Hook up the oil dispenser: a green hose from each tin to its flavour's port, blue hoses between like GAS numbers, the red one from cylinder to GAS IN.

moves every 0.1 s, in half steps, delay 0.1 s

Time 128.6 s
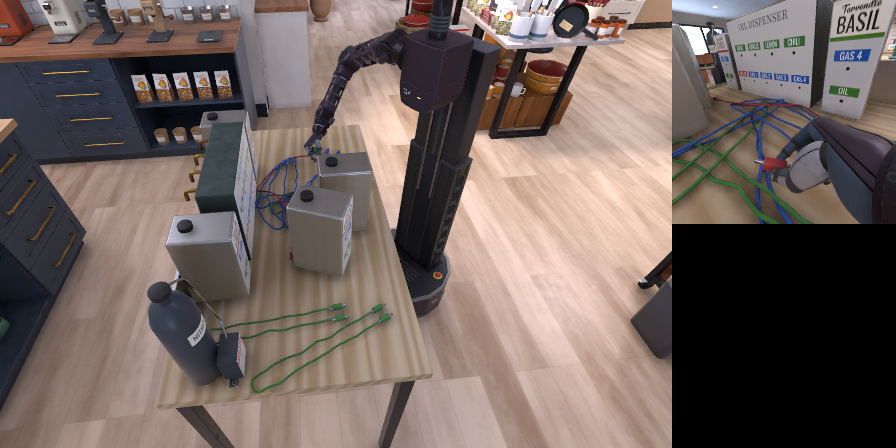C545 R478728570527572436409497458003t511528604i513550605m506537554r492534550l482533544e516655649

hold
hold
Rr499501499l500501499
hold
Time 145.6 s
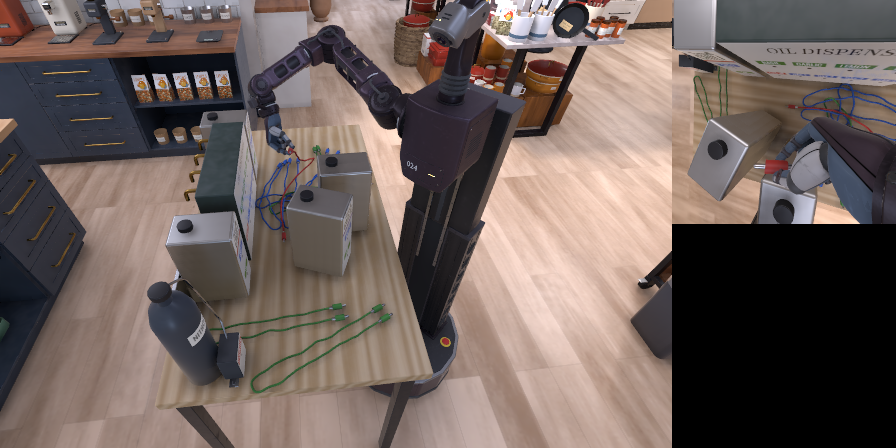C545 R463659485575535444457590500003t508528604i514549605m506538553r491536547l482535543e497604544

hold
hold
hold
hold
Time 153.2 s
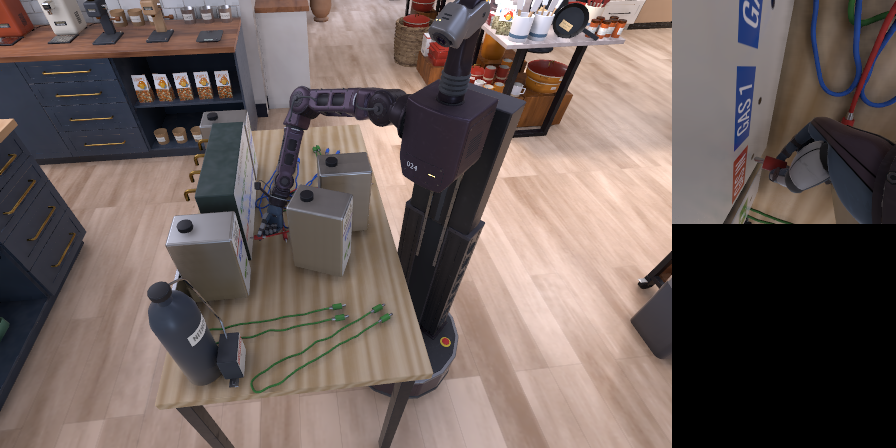C545 R436725457460519410505598518003t512528605i513549605m506538553r491536547l482535543e476642525

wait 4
R502498498500500498500
R502498498499500496500
hold
R504498497
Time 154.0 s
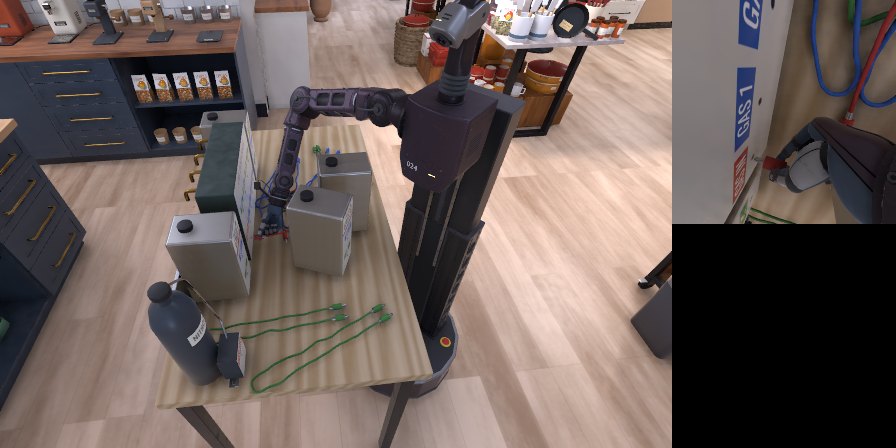C545 R435725457460519410506598518003t512528605i513549605m506538553r491536547l482535543e476642525

hold
hold
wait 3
R499498496502500498500
R495500497502502498500
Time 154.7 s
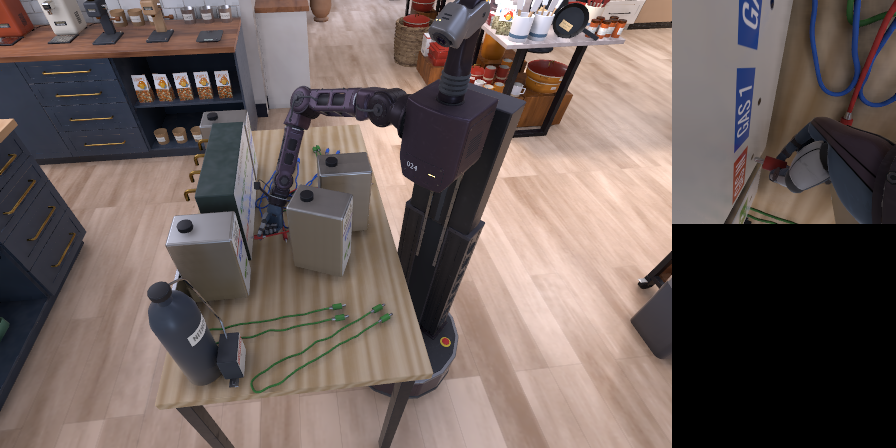C545 R436725457461519410507598518003t512528605i513549605m506538553r491536547l482535543e476642526

R491498496
R491500496
R491498496
R491498496
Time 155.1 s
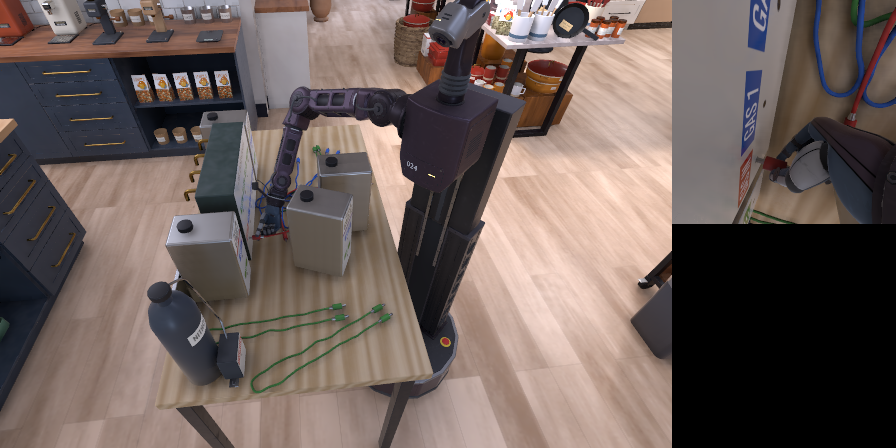C545 R434726457460520411508598518003t511528605i513549605m506538553r491536547l482535543e476642525

R489498496
R489498494
R489498496
R491496496
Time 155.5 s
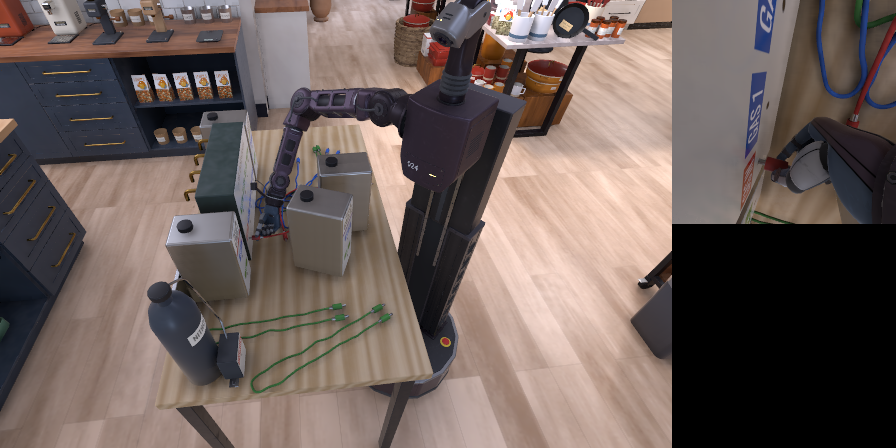C545 R433726457460520410508598518003t510528604i513550605m506538553r491536547l482535543e476643525

hold
hold
hold
R498490498
R500484502
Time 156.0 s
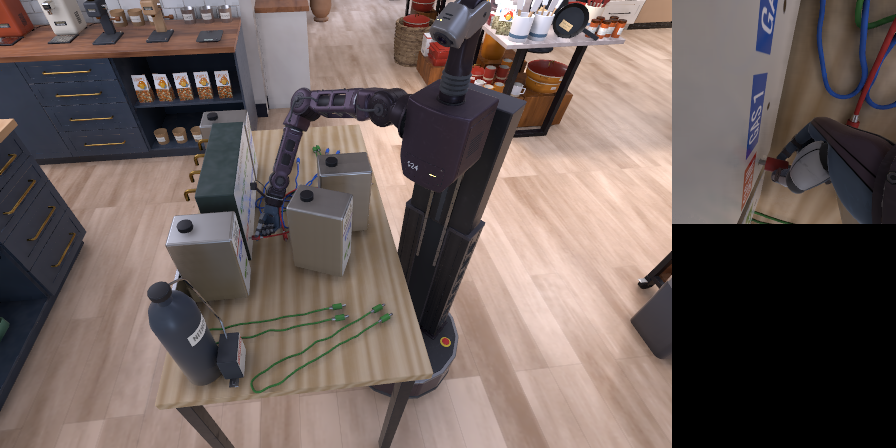C545 R433726457460520410509598518003t510529604i513550606m506538553r491536547l482535543e476643525

R496486501
R491492498
R489494496
R485494497t505530485i507468483
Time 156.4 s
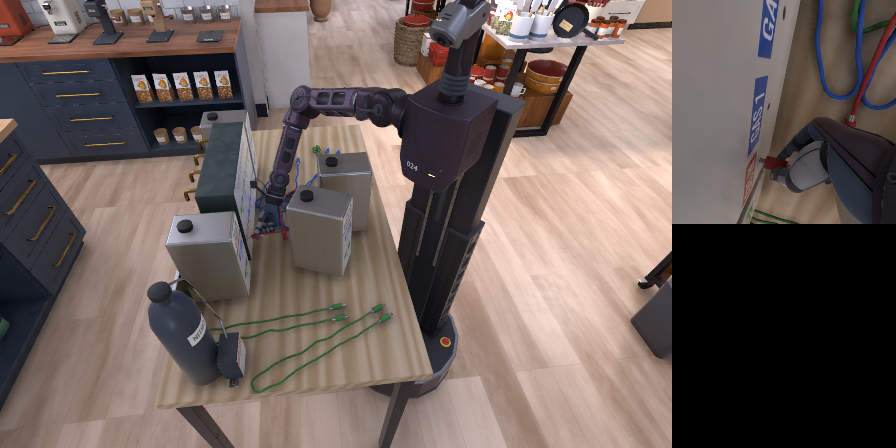C545 R433724457461521410509598519003t512529604i513551606m506538553r491536547l482535543e476642526

hold
hold
R489494494
hold
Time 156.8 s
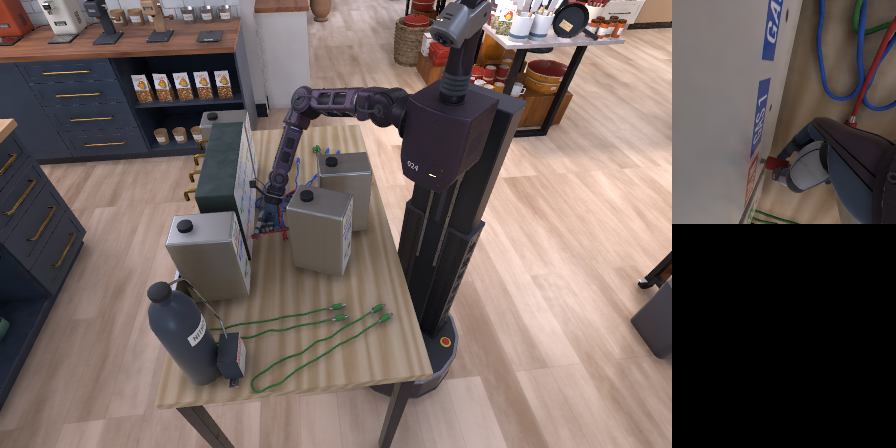C545 R432724458461521410509598519002t510530604i513552606m506538553r491536547l482535543e476642526

hold
hold
R496496491
R504498487
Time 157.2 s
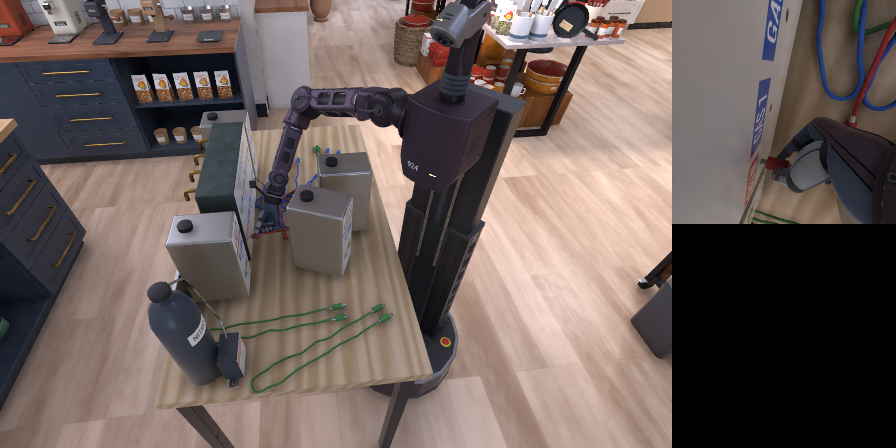C545 R432724458461521410509598519002t510530604i513552606m506538553r491536547l482535543e476642526

R500498488
R494498491
R490496492
R486496492
